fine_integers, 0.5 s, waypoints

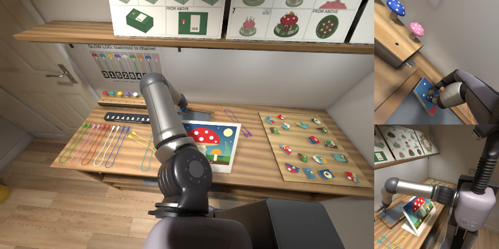R 142 -706 47, 0 -2 -100, -19 -98 2, 1, tips 13 29 105, 13 49 106, 5 37 54, -9 36 48. Base. Head -85 52. Camera 57 -78 681, 5 -61 -79, -100 -9 0
14221,-70552,4671,31033,-2934,66,125,1280,2929,10468,1320,4883,10559,539,3745,5408,-859,3571,4793,0,0,0,-14837,9092

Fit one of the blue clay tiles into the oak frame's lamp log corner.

14398,-70790,3595,31031,-2925,83,42,1329,3740,10243,1418,4106,10358,536,3749,5402,-857,3574,4785,-16,0,1,-14833,9090
